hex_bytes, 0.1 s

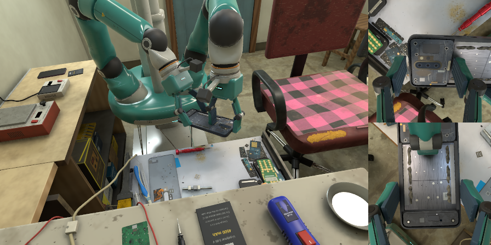R 0 412 489, 43 77 -47, -61 -13 -78, 75. L 70 398 437, 0 99 -16, -79 10 60, 59. Camera 498, -6 66 75, 100 9 0

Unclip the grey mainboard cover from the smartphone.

8008008008008008005558047F980A800800800800
